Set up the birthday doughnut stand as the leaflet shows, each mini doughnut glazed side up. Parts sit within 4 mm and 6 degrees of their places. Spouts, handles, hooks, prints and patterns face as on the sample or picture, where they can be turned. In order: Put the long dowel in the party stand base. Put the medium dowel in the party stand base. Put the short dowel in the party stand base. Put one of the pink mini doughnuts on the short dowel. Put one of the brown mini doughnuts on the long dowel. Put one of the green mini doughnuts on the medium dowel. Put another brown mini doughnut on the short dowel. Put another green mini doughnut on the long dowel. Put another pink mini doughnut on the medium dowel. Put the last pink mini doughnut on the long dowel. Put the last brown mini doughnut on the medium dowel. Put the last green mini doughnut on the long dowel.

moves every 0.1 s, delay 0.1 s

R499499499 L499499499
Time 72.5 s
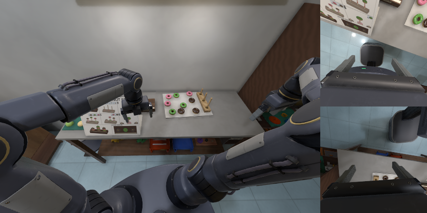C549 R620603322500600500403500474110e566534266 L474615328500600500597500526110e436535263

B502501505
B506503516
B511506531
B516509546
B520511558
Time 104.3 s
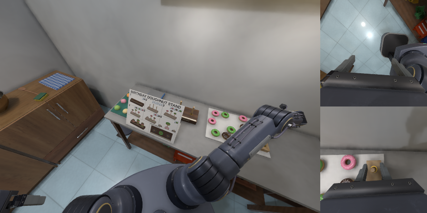C549 R688669357515587548595500469036e609588308 L392614245500600500597500526110e428562175

R499499499500500500464
hold
hold
hold
hold
hold
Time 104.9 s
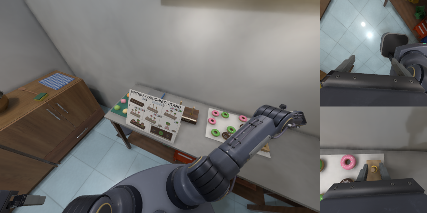C549 R688669357515587548595500469018e609588308 L392614245500600500597500526110e428562175

hold
hold
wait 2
R499492500
R499483500
R499470500
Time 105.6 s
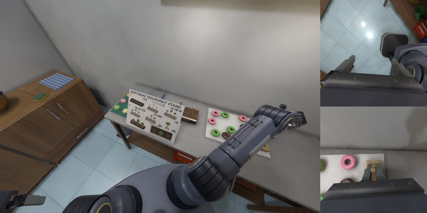C549 R688667357515587548595500469012e609586308 L392614245500600500597500526110e428562175

R497458500500499500500
R491445502500496500500
R482441504500493500500
R469444507500488500500
R456451511500484500500
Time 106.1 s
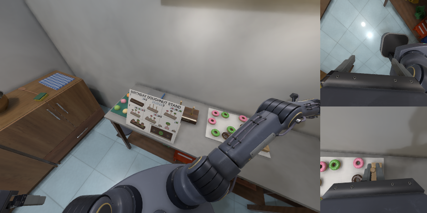C549 R682641359512586549597500477012e601570305 L392614245500600500597500526110e428562175

R447465513500480500500
R440475514500477501500
R436485515500475501500
R436493515499475500500
R437498515499475500500
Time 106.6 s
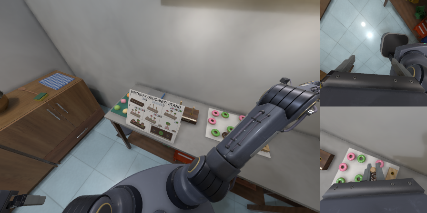C549 R652626366492586550598499518012e588555302 L392615245500600500597500526110e428562176

R437499515500475501500
R436500514500475501500
R437500513500475500500
R438499513500475500500
R437499513500475501500
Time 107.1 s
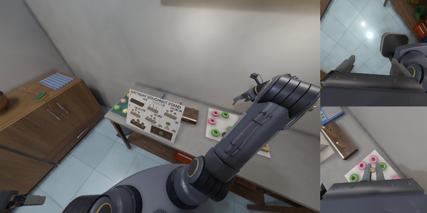C549 R617625374470587540579499561012e581549300 L392615245500600500597500526110e428562176

R438500513500476501500
R439500513500476500500
R440499512500476500500
R439499512500476500500
R440499512500476500500
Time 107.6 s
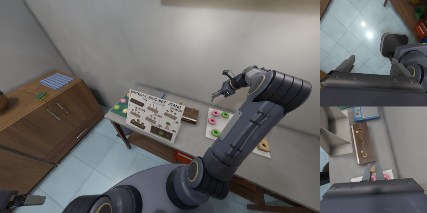C549 R580626382454587520539500592012e575548304 L393615245500600500597500526110e428562175

R440499512500475500500
R440500511500476500500
R441500511500477500500
R441502512500476501500
R442506512500476501500
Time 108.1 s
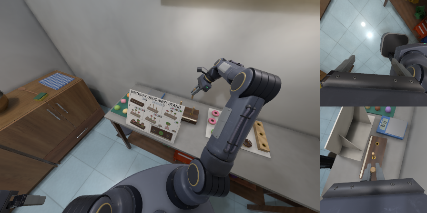C549 R546626389450587496493500600012e567554317 L393615245500600500597500526110e428562175

R443513512500476500500
R443521511500476500500
R451534510500480500500
R462544508501484500500
R476548504501490501500
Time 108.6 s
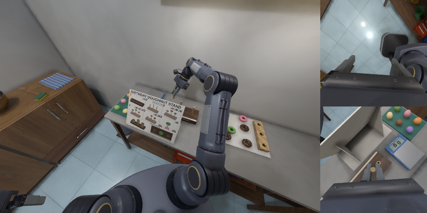C549 R519641395456587477454501589012e553569334 L393615245500600500597500526110e429562175

R488544501501495501500
R498530500
R500519500
R501508499
R501502499
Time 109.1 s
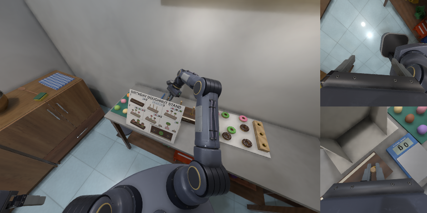C549 R515656396457587475450500586012e551576338 L393615244500600500597500526110e428562175

hold
hold
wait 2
R500504499
R500510499
R500513499
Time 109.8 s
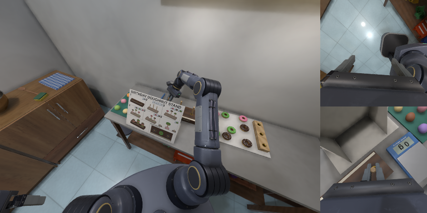C549 R516658396457587475450500587012e551577339 L393615245500600500597500526110e428562175

R501512499
R501512499
R501512499
R500515500
R500520500499500499500
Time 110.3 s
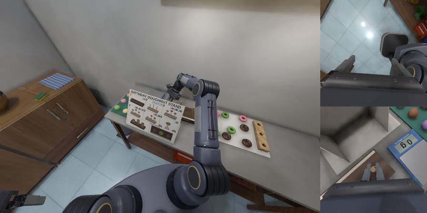C549 R516663397456586476450499587012e551580341 L393615245500600500597500526110e428562176

R500524499
R501527499
R501529499
R501528499
hold
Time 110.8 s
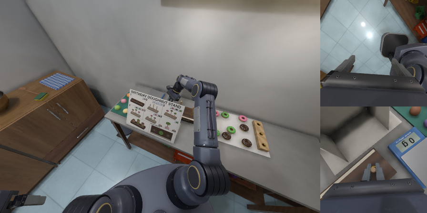C549 R516667397456586475450500586012e551583343 L393615245500600500597500526110e428562176

hold
hold
R500520499
R500521499
R500521499
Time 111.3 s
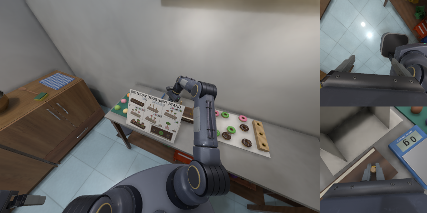C549 R516668397456586475450500586012e551584343 L393615245500600500597500526110e428562176

R501521499
R501521499
hold
hold
R501501502500500500500
hold
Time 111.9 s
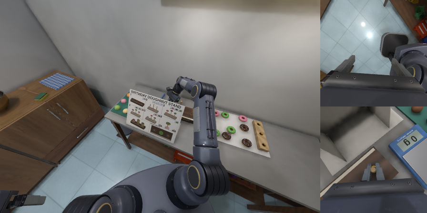C549 R516669397456586475450500586012e551584343 L393615245500600500597500526110e428562176

hold
R500501501
R500499499500500500500
hold
hold
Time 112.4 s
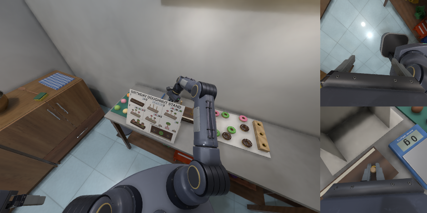C549 R516669396456586474450500586012e551584342 L393614245500600500597500526110e428562175

hold
R501499499500500500524
hold
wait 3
R500500500
hold
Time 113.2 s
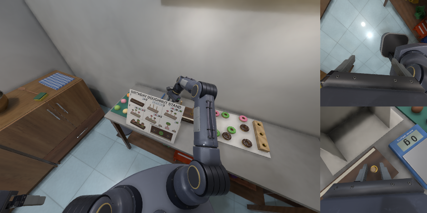C549 R516669396456586474450500586036e551584342 L393615244500600500597500526110e428562175

R500496499501500499500
R500489498
R500477498
R500463498
R506454492500501500500
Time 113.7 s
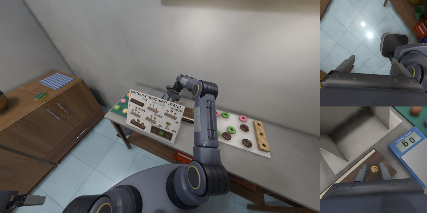C549 R516662396457587475450500586036e551578339 L393615244500600500597500526110e428562175

R515451482
R525460469500502500500
R534474458500503500537
R540488452500503500500
R543495450500503500500
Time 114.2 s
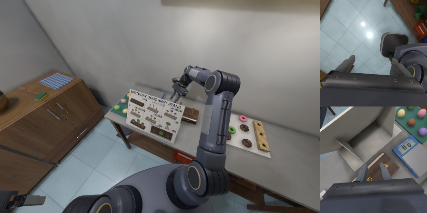C549 R528642381456587477453499588036e562556321 L393615244500600500597500526110e428562175

R546499454499503500500
R551500461499503500500
R557500471499503500500
R562500480500503500500
R563501491500503500500
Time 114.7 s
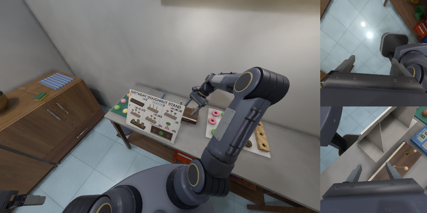C549 R556641360454587480459500591073e573548307 L393615245500600500597500526110e428562176

R565500500499503499500
R563504507499503499500
R563512510500503500500
R555525509500502500500
R547539508500502500500
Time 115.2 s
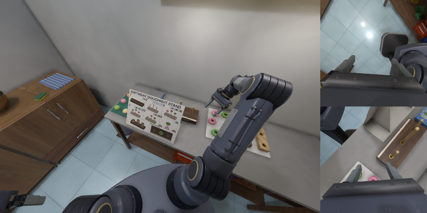C549 R591645362453587482464500593073e583560314 L393615245500600500597500526110e428562175

R530545506500502500500
R516546503
R505537502
R501525501
R499513500501500499500
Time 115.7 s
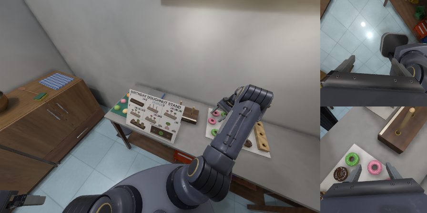C549 R602667364452586483466500594073e590575322 L392614245500600500597500526110e428562175

hold
hold
hold
R500500499
R500505499
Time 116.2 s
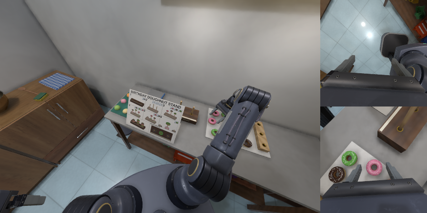C549 R602669364453587483466500594073e590575322 L393615245500600500597500526110e428562175

R499511499
R499516500
R499519500
R499516500
R500509499
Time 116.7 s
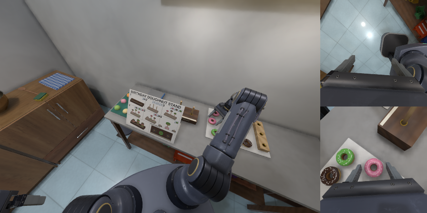C549 R602678364453587483466500594073e591580324 L392615245500600500597500526110e428562175

R500503499
hold
R499499500500500500478
hold
hold
R500499499
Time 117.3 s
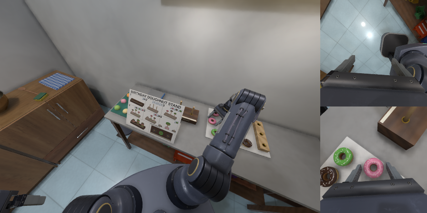C549 R602679364453587483466500594065e591581325 L392615245500600500597500526110e428562175

hold
hold
hold
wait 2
R500499500500500500496
R500499500500500500509
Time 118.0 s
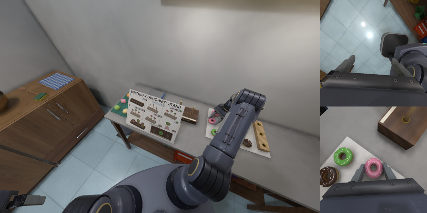C549 R602679364453587483466500594052e591581325 L392615245500600500597500526110e428562175

hold
hold
R500500499500500500490
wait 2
R499499499500500500509
hold
R500499499500500500490
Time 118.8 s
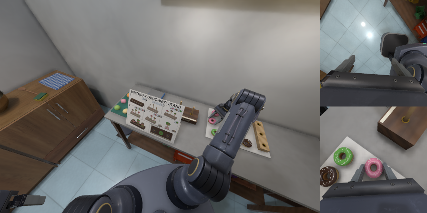C549 R602679364453586483466500594052e591581325 L392615245500600500597500526110e428562175

hold
R500500500500500500509
hold
R499499499
hold
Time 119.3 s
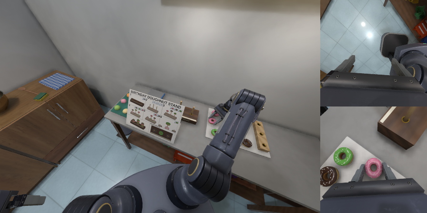C549 R602679364453586483466500594049e591581325 L392615245500600500597500526110e428562175

hold
R500493500
R500485500
R500473499
R499462499
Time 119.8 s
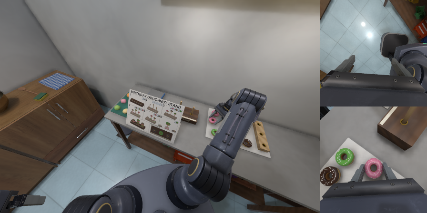C549 R602672364453586483466500594053e590577323 L392615245500600500597500526110e428562175

R497449499
R493442500
R483441501500499500500
R471447501500498500500
R458461503500497500500
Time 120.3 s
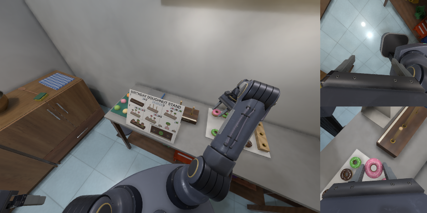C549 R597646365453587483465500594053e583561315 L392615245500600500597500526110e428562175

R446473505500497500500
R440487506500497500500
R439496508500497500500
R440499513500496501500
R440500517500496501500
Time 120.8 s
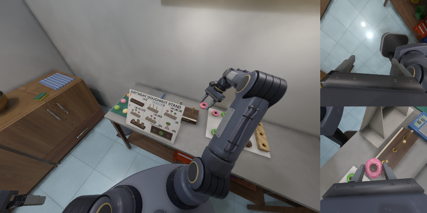C549 R567636369455587480460500592053e572553313 L393615245500600500597500526110e428562175

R442500522500497500500
R444499526500497500500
R445500531500496501500
R449502533500497501500
R452508533501497500500
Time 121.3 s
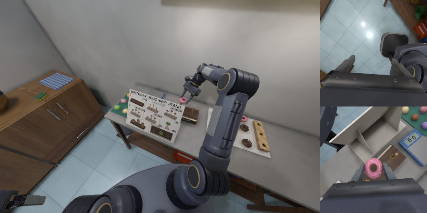C549 R535636383456587476453501589053e560560325 L393615245500600500597500526110e428562175

R455515532501497500500
R467524524
R480530514501499501500
R492525506
R499516502500500500500
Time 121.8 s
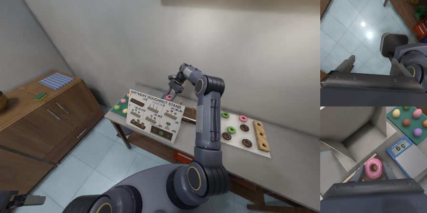C549 R517648396457587475450500586053e551574337 L393615244500600500597500526110e429562175

R501507500
R501502499
R501500499501500500500
R501499499
hold
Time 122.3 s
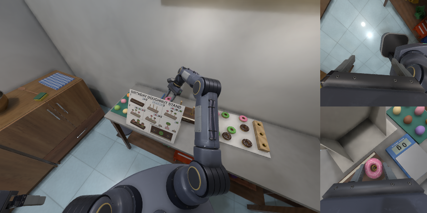C549 R517651397457587475450500587053e550575338 L393615244500600500597500526110e428562175

hold
hold
R501505499
R501513499
R500524499
R500531499
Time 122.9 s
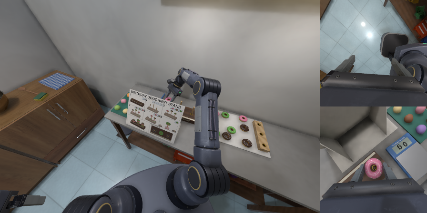C549 R517655397457587475450500587053e550577339 L393615245500600500597500526110e428562175

R500530499
R500526498
R500517499
R501511499500500500520
hold
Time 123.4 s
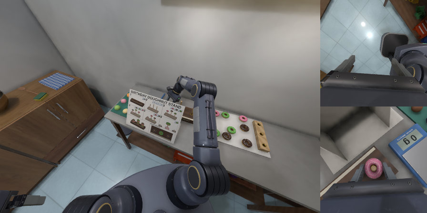C549 R517669396457587475450500586053e550583342 L393615244500600500597500526110e428562175

R500501499
hold
R500499499
hold
hold
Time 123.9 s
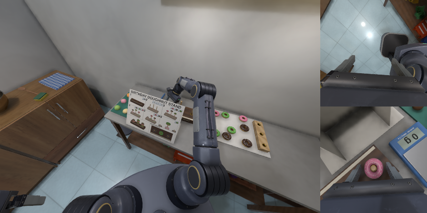C549 R517670397457587475450500586073e550583342 L393615244500600500597500526110e428562175

hold
R500492499
R501484499
R502470498
R505458496
R516451489500501500500
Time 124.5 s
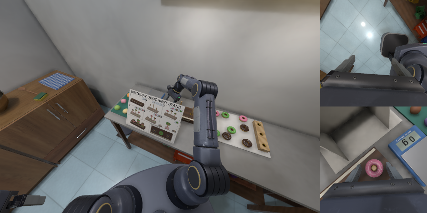C549 R517661396457587475450500587073e551576338 L393615244500600500597500526110e428562175

R529450481500502500500
R542457474500502500500
R549469469499502500500
R552479467499502500500
R554485465500503500500
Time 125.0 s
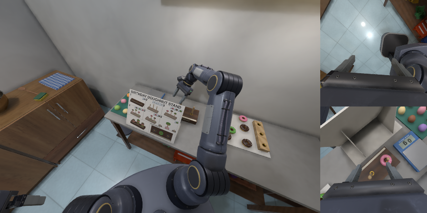C549 R537639384456587477453500588073e563558323 L393615245500600500597500526110e428562175

R556490464500503500500
R555494464500502500500
R556497464499502500500
R556499464499503500500
R556502465500503500500
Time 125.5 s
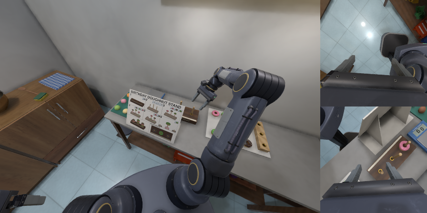C549 R567635364455587479458500591073e574550308 L393615245500600500597500526110e428562175

R555504465500502500500
R554507466500502500500
R554511466500503500500
R554518466499503499500
R551526467499502499500
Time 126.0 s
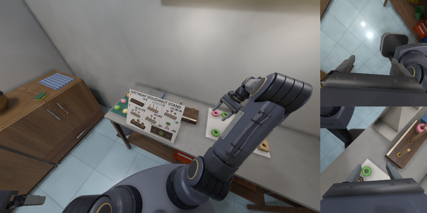C549 R601641343453587482464500593073e583552303 L393615245500600500597500526110e428562176

R544536472500502500500
R536544477500502500500
R524547485
R512544492
R504533497
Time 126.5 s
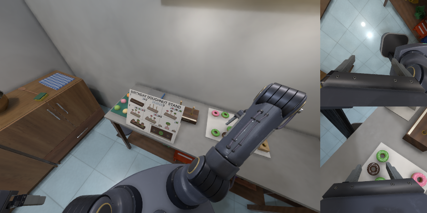C549 R617661333452586483466500594073e594565309 L392614245500600500597500526110e428562175

R500519500
R499508500
hold
hold
hold
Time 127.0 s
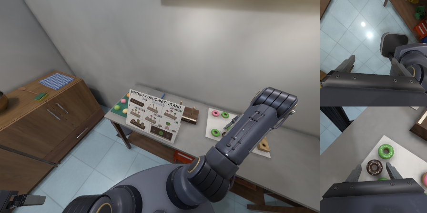C549 R618669333453587483466500594073e595567310 L392615245500600500597500526110e428562175

hold
R499500500
hold
R499499500
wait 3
R499505500
R499511500
R500517500
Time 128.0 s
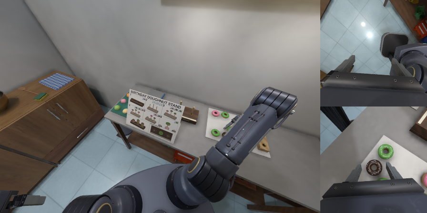C549 R617671333453587483466500594073e596569311 L392615245500600500597500526110e428562176

R500519500
R500516500
R500509500
hold
R499500499
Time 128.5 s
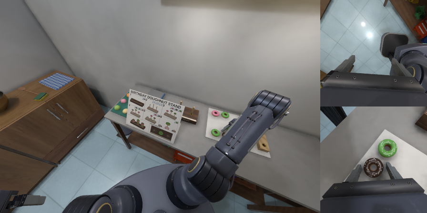C549 R617679333453587483466500594073e598573313 L392615245500600500597500526110e428562175

R499500499500501500478
hold
hold
hold
hold
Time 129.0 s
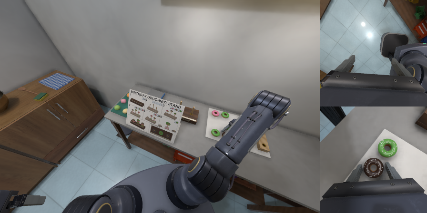C549 R617679333453587483467500594057e598573313 L392615245500600500597500526110e428562175

hold
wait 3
R500499500500500500496
R500499500500500500490
hold
hold
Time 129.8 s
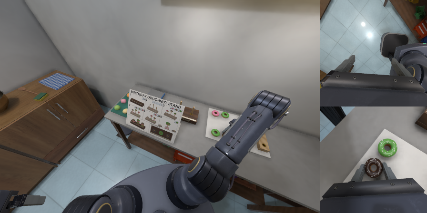C549 R617679333453586483467500594052e598573313 L392615245500600500597500526110e428562175

hold
R500499499500500500503
hold
hold
hold
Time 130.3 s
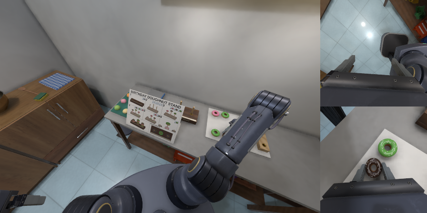C549 R617679333453586483467500594047e598573313 L392615245500600500597500526110e428562175

hold
hold
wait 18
R499500500500499499520
hold
hold
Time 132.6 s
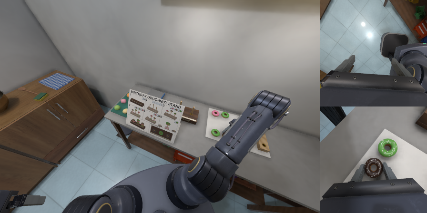C549 R617679333453587483466500594053e597573313 L392615245500600500597500526110e428562176

hold
hold
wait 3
R500499499500500500478
R500499499500500501479
hold
